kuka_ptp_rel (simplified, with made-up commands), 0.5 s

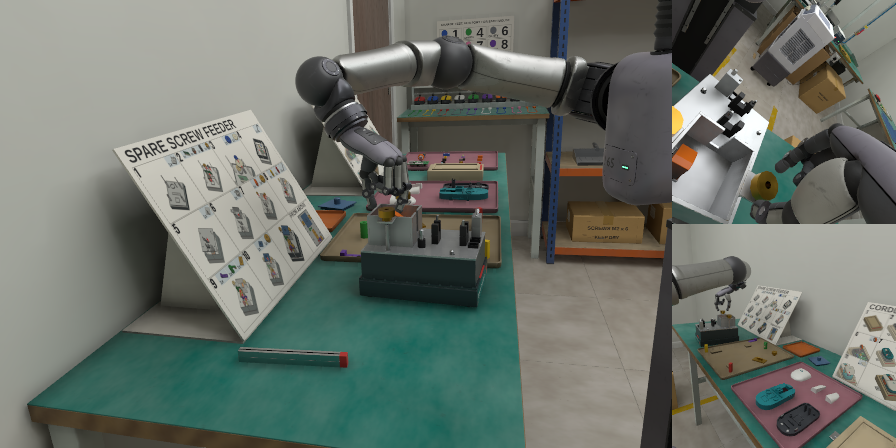R joints 107 14 72 59 -32 -91 -98, 493 31 150, 0 0 -100, -76 65 0, 19, tips 12 17 104, 13 61 106, 5 36 62, -8 34 55. Torso joints 690. Base. Camera 614 802 369, -6 -95 -30, -99 8 -6

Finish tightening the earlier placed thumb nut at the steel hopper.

PTP_REL {A1 -0.08, A2 0.33, A3 -0.39, A4 1.03, A5 -0.43, A6 1.01, A7 -0.36}
